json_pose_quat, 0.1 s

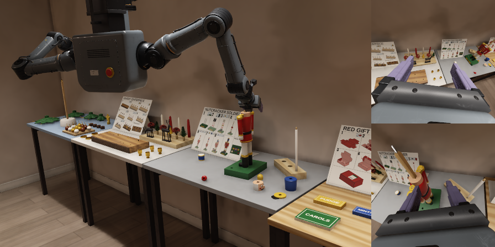R 340 -577 1152, 84 9 -53, 9 -100 -2, 64. L 385 452 1428, 69 -55 -48, -62 -78 0, 94. Base. Camera -1369 -1187 1532, 84 49 -23, 49 -87 -7
{"right": {"position": [0.340, -0.577, 1.152], "rotation": [0.032, -0.875, -0.036, -0.482], "gripper": 0.064}, "left": {"position": [0.385, 0.452, 1.428], "rotation": [0.168, 0.812, -0.283, 0.481], "gripper": 0.094}, "base": [0.000, 0.000, 0.000]}

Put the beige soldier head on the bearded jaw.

{"right": {"position": [0.328, -0.589, 1.134], "rotation": [-0.005, -0.869, 0.034, -0.494], "gripper": 0.067}}
